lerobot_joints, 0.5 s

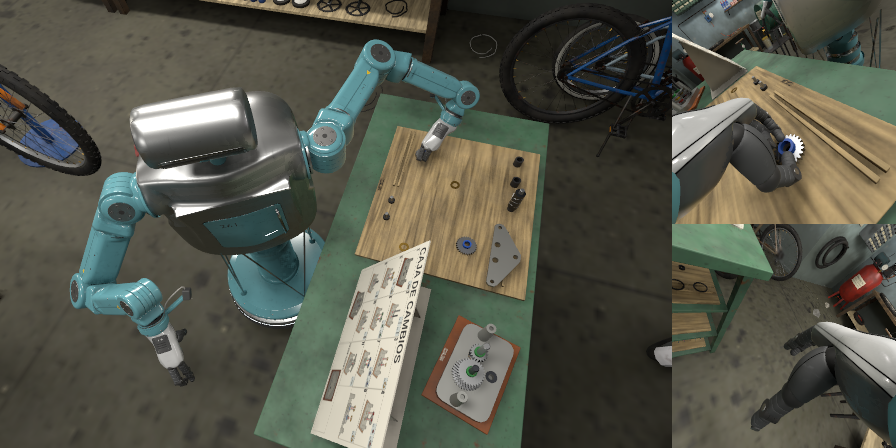R joints 31 42 -22 144 31 -107 48, 425 -226 17, -10 0 -100, 100 0 -10, 96, tips 15 -12 123, 21 106 124, 4 106 125. L joints 99 145 -109 84 129 -92 -111, 5 568 14, -15 -15 -98, -69 72 0, 9, tips 17 -29 106, 18 -62 107, 7 -43 74. Torso joints 170. Base. Camera 741 138 1026, -49 8 -87, 26 96 -6
{"right_j1.pos": 31.2, "right_j2.pos": 41.7, "right_j3.pos": -22.4, "right_j4.pos": 143.8, "right_j5.pos": 30.9, "right_j6.pos": -107.0, "right_j7.pos": 47.5, "right_grip.pos": 100, "right_thumb_x.pos": 15.0, "right_thumb_y.pos": -12.0, "right_thumb_z.pos": 123.1, "right_index_x.pos": 21.2, "right_index_y.pos": 105.6, "right_index_z.pos": 124.3, "right_middle_x.pos": 4.0, "right_middle_y.pos": 106.3, "right_middle_z.pos": 125.3, "left_j1.pos": 98.6, "left_j2.pos": 144.6, "left_j3.pos": -109.3, "left_j4.pos": 83.7, "left_j5.pos": 129.0, "left_j6.pos": -92.4, "left_j7.pos": -111.3, "left_grip.pos": 9, "left_thumb_x.pos": 17.1, "left_thumb_y.pos": -28.9, "left_thumb_z.pos": 106.1, "left_index_x.pos": 18.0, "left_index_y.pos": -62.0, "left_index_z.pos": 107.2, "left_middle_x.pos": 6.6, "left_middle_y.pos": -43.1, "left_middle_z.pos": 73.7, "t1.pos": 169.7, "forward.pos": 0.0, "left.pos": 0.0, "turn_left.pos": 0.0}

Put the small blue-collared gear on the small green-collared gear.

{"right_j1.pos": 31.1, "right_j2.pos": 41.7, "right_j3.pos": -22.4, "right_j4.pos": 143.8, "right_j5.pos": 30.9, "right_j6.pos": -106.9, "right_j7.pos": 47.5, "right_grip.pos": 100, "right_thumb_x.pos": 15.0, "right_thumb_y.pos": -12.0, "right_thumb_z.pos": 123.1, "right_index_x.pos": 21.2, "right_index_y.pos": 105.6, "right_index_z.pos": 124.3, "right_middle_x.pos": 4.0, "right_middle_y.pos": 106.3, "right_middle_z.pos": 125.3, "left_j1.pos": 97.5, "left_j2.pos": 145.1, "left_j3.pos": -107.6, "left_j4.pos": 84.3, "left_j5.pos": 129.6, "left_j6.pos": -93.3, "left_j7.pos": -110.7, "left_grip.pos": 0, "left_thumb_x.pos": 20.0, "left_thumb_y.pos": -48.5, "left_thumb_z.pos": 96.9, "left_index_x.pos": 21.6, "left_index_y.pos": -44.1, "left_index_z.pos": 97.3, "left_middle_x.pos": 6.6, "left_middle_y.pos": -43.2, "left_middle_z.pos": 67.6, "t1.pos": 169.8, "forward.pos": 0.0, "left.pos": -0.1, "turn_left.pos": 0.0}
